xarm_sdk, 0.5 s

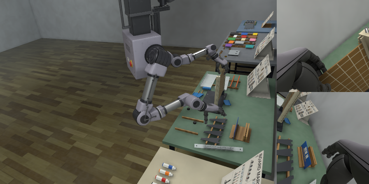R 351 -305 225, 26 -11 -96, 96 12 25, 96, tips 15 -12 123, 26 105 124, 5 106 125, -16 106 122, -40 102 103. L 704 130 289, 7 -5 -100, -66 74 -9, 25, tips 15 -27 124, 22 -67 125, 5 -66 125, -11 -41 65, -27 -38 59. Base. Camera -334 -1282 1095, 19 85 -49, 96 -27 -10
right.set_servo_cartesian([350.8, -305.0, 225.0, 165.5, 7.7, 94.9])
right.set_gripper_position(850)
right.move_thumb(15.0, -12.1, 123.1)
right.move_index(25.9, 105.5, 124.4)
right.move_middle(5.0, 106.4, 125.3)
right.move_ring(-16.1, 106.2, 121.7)
right.move_little(-39.7, 102.0, 103.2)
left.set_servo_cartesian([703.7, 129.8, 288.8, -175.0, 1.1, -138.0])
left.set_gripper_position(218)
left.move_thumb(15.2, -26.8, 123.9)
left.move_index(22.2, -66.7, 125.1)
left.move_middle(5.0, -66.1, 125.1)
left.move_ring(-11.4, -40.8, 65.1)
left.move_little(-27.2, -38.2, 58.7)
base.move(0.0, 0.0, 0.0)

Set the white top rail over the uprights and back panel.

right.set_servo_cartesian([351.0, -305.0, 224.8, 165.5, 7.7, 94.9])
right.move_thumb(15.0, -12.0, 123.1)
right.move_index(25.9, 105.4, 124.4)
right.move_ring(-16.1, 106.2, 121.8)
left.set_servo_cartesian([702.3, 131.4, 319.1, -175.0, 1.1, -138.0])
left.set_gripper_position(220)
left.move_thumb(15.3, -26.6, 123.8)
left.move_index(22.3, -67.4, 125.0)
left.move_middle(5.0, -66.0, 125.2)
left.move_ring(-11.4, -39.9, 65.7)
left.move_little(-27.5, -38.2, 59.1)
base.move(0.1, 0.0, 0.0)
